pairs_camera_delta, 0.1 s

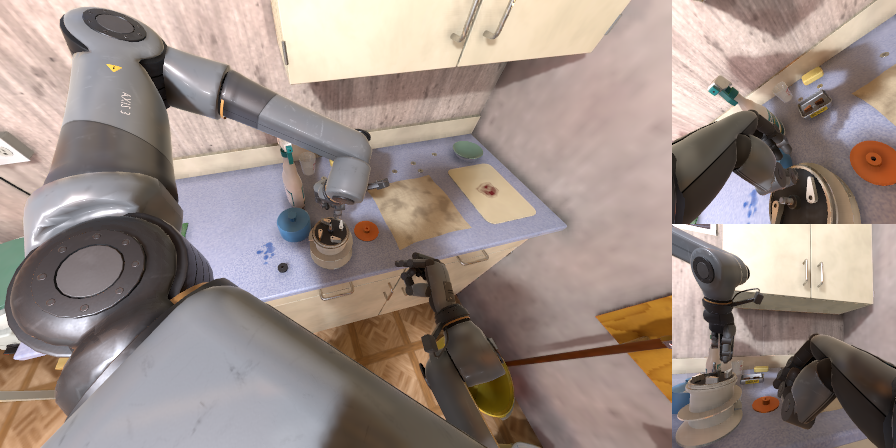R 161 101 549, -56 -18 81, 30 -95 0, 0, tips 24 44 80, 23 47 124, 6 44 75, -13 40 67. L -8 -43 634, 0 60 80, 43 72 -54, 22, tips 17 -27 124, 25 -66 125, 6 -66 125, -13 -40 66. Base. Head 30 54. Camera 644, 0 -59 -81

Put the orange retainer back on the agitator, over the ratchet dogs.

R: position x=+0 y=+0 z=+0 thumb thumb_x=+0 thumb_y=+0 thumb_z=+0 index index_x=+0 index_y=+0 index_z=+0 middle middle_x=+0 middle_y=-1 middle_z=+0 ring ring_x=+0 ring_y=-1 ring_z=+0 | L: position x=+2 y=+8 z=+11 rotation rx=+0.0 ry=+0.0 rz=-0.1 grip=+1 thumb thumb_x=+0 thumb_y=+1 thumb_z=+0 index index_x=+1 index_y=+0 index_z=+0 middle middle_x=+0 middle_y=-1 middle_z=+0 ring ring_x=+0 ring_y=+0 ring_z=-1 | base forward=+0 left=+0 turn_left=+0.0
